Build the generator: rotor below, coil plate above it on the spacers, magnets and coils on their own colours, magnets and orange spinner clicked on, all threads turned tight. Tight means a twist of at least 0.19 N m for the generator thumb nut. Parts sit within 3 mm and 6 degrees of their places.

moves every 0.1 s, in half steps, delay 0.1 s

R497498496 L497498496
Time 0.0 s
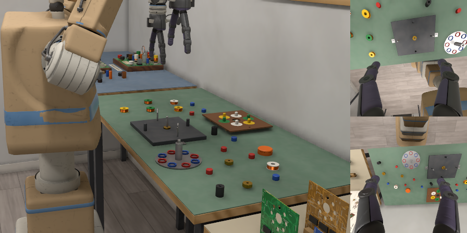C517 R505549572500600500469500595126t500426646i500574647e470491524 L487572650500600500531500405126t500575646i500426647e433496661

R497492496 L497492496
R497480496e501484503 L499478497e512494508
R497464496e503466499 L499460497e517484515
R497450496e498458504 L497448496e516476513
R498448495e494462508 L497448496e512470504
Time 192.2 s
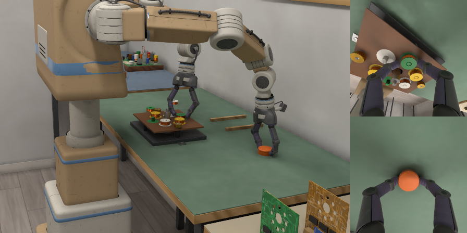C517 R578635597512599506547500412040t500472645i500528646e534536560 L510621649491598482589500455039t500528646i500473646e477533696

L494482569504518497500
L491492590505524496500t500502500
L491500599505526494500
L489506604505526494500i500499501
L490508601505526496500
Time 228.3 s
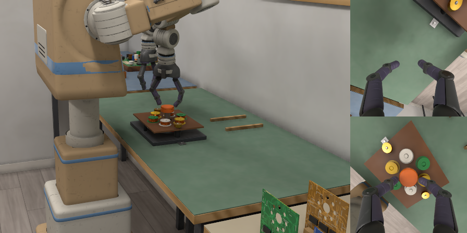C517 R498610643504599513596500471043t500470646i500530646e519516593 L477610704500600499447500415041t500529646i500472646e445514737

Rt500504500
Rt500504500i500496500
Rt500504500i500496500
Rt500504500i500496500
Rt500504500i500496500
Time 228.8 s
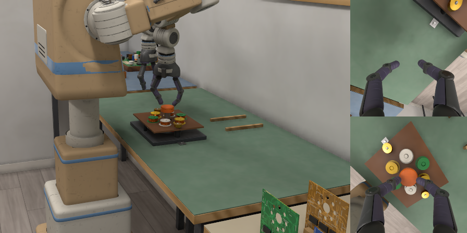C517 R498610643504599513596500471028t500478646i500522646e519516593 L477610704500600499447500415041t500529646i500472646e445514737

Rt500504500i500496500
Rt500504500i500496500
Rt500504500i500496500
Rt500504500i500496500
Rt500504500i500496500
Rt500504500i500496500
Rt500504500i500501500
Rt500504500
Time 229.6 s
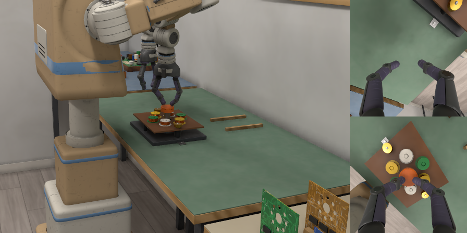C517 R498610643504599513596500471014t500485646i500516646e519516593 L477610704500600499447500415041t500529646i500472646e445514737

Rt500504500
Rt500504500
Rt500504500
Rt500504500
Rt500504500
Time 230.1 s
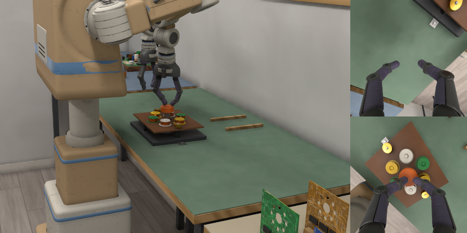C517 R498610643504599513596500471009t500492646i500518646e519516593 L477610704500600499447500415041t500529646i500472646e445514737

Rt500503499i500493498
Rt500516491i500472487
Rt500501501i500496501
Rt500498502i500500502
Ri500500502
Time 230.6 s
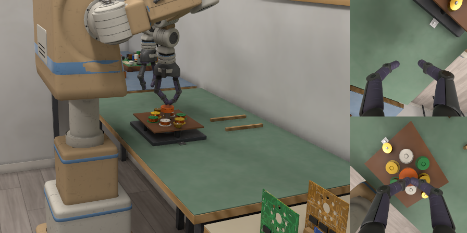C517 R498610643504599513596500471000t500495646i500511646e519516593 L477610704500600499447500415041t500529646i500472646e445514737

Ri500497501
Ri500496500
Ri500495500
Ri500494500
Rt500514493i500480490
Rt500522488i500470481
Rt500515492i500479488
Rt500507496i500489494
Rt500501499i500497498
Ri500497498
Ri500497498
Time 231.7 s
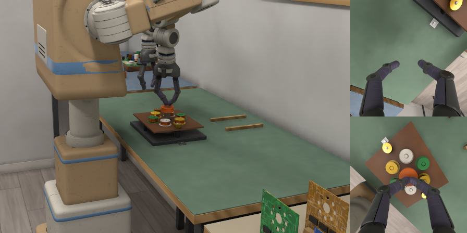C517 R498610643504599513596500471000t500495646i500508646e519516593 L477610704500600499447500415041t500529646i500472646e445514737

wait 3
R499500497t500502499
R499502497
R499506497
R499508497
R499512497t500517490i500474485
R499516497t500531477i500456464
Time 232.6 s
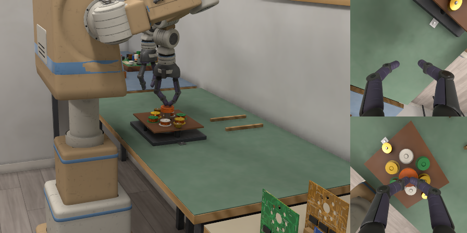C517 R498611643504599513596500471000t500495645i500508646e519516593 L477610704500600499447500415041t500529646i500472646e445514737

R500520496t500538467i500449448
R500522496t500537469i500449450
R500524496
R500524496t500497503i500500503
hold
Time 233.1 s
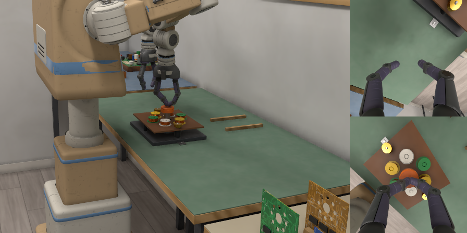C517 R498612643504599514596500471000t500498642i500507644e519517593 L477610704500600499447500415041t500529646i500472646e445514737

Ri500499503
Rt500498503
R500524496i500499502
R500516496
R500506496t500504498i500489496
R500498496t500518489i500471482
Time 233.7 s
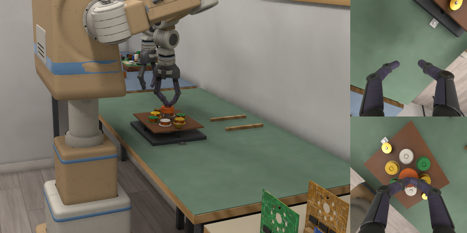C517 R498611643504599513596500471000t500496645i500508645e519517593 L477610704500600499447499415041t500529646i500472646e445514737

R497492496t500523485i500464476
R496490495t500511492i500478486
Rt500486501i500506499
Rt500468502i500527501
Rt500469503i500530503
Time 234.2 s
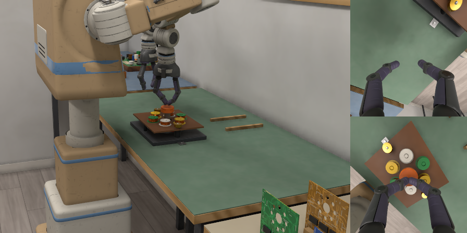C517 R498610643504599513596500471010t500485645i500511644e519516593 L477610704500600499447500415041t500529646i500472646e445513737

Rt500478501
hold
Ri500505500
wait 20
R499498497
R499508497
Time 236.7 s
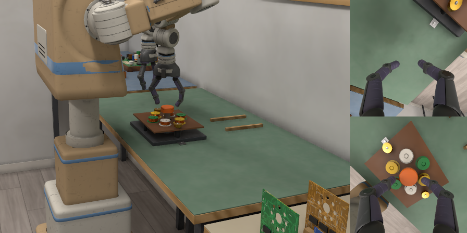C517 R498610643504599513596500471057t500463646i500537647e519516593 L477610704500600499447500415041t500529646i500472646e445514737

R499518497
R499522497
R499518497
R497510496
hold
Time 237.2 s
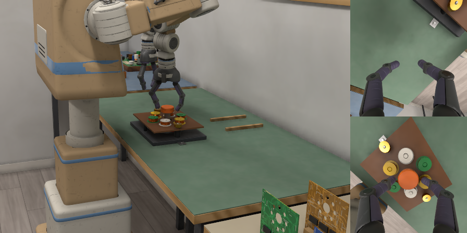C517 R498615643504599513596500471057t500463646i500537647e519519594 L477610704500600499447500415041t500529646i500472646e445514737

hold
R499498497t500505500i500495500
hold
Rt500505500i500495500
Rt500505500i500495500
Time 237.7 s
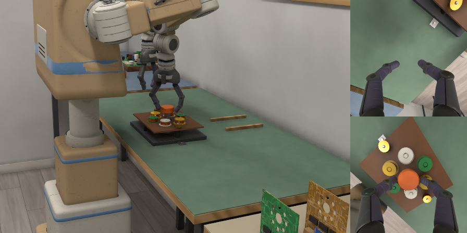C517 R498616643504599513596500471049t500467646i500532647e519520594 L477610704500600499447500415041t500529646i500472646e445514737

Rt500505500i500494500
Rt500501500i500494500
Rt500499500i500498500
Rt500506499i500491498
Rt500513497i500483495
Rt500518495i500477492
hold
Rt500517495i500476492
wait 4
R499492497
R499488497
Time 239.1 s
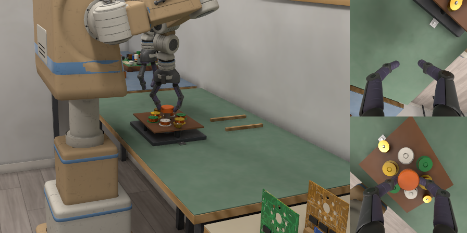C517 R498616643504599513596500471040t500471646i500528647e519519594 L477610704500600499447500415041t500529646i500472646e445514737

hold
hold
hold
hold
R499496497t500513497i500482495
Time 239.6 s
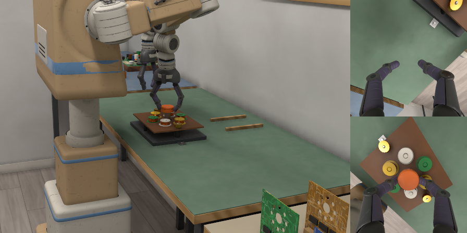C517 R498615643504599513596500471040t500471646i500528647e519519594 L477610704500600499447500415041t500529646i500472646e445513738

R499498497t500504499i500494499
R497498496t500499500i500501500
Rt500497500i500503500
R499498497t500495500i500505500
Rt500492500i500508500
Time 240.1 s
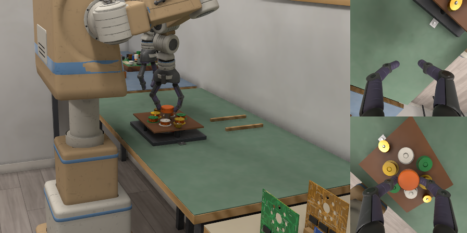C517 R498616643504599513596500471045t500469646i500531647e519519594 L477610704500600499447500415041t500529646i500472646e445514738

R499496497t500495500
R497484496i500504500
R500470491
R513456471497500501500
R527450449496502503500
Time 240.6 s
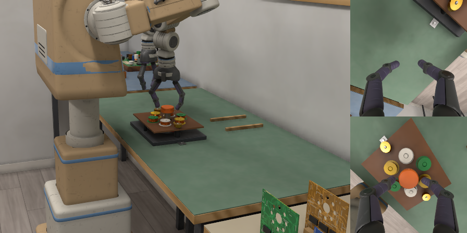C517 R498612642504599513596500471057t500463646i500537647e520515591 L477610704500600499447499415041t500529646i500472646e445514737

R536466426495504502500
R542488414495504502500
R548496408493504501500
R546500407492504503500
R545500409494504503500
